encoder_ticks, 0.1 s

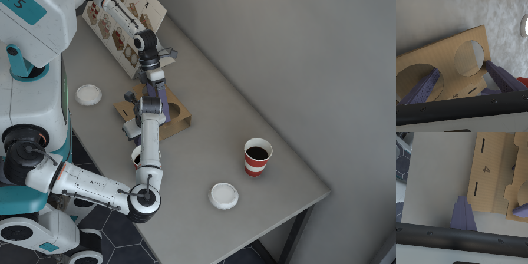R joints 69 21 -79 108 -98 84 -32, 343 25 34, -14 26 -95, 90 44 -1, 0. L joints 83 59 -96 117 91 -52 69, 430 130 45, 13 -48 -87, 22 -84 50, 115. Torso joints 317. Base. Camera 298 -1041 1428, 14 61 -78, 99 -16 5
2838,2292,1147,3279,938,3005,1679,0,2993,2721,957,3377,3089,1451,2835,115,317,0,0,2048

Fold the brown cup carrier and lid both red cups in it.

2832,2313,1193,3245,1006,2989,1585,0,2981,2722,954,3370,3095,1464,2818,116,317,0,0,2048
